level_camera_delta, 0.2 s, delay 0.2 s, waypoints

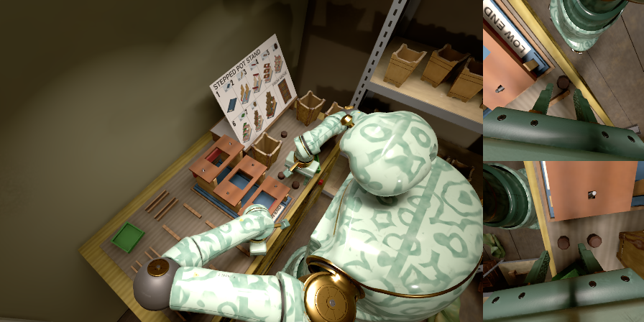R 193 862 516, 1 100 0, -85 0 53, 55. L 24 864 259, 0 100 0, 3 0 -100, 40. Base. Camera 1739, -2 82 57, 100 3 0

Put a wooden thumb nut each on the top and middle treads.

R500503500500500500500 L500501500 B500500500
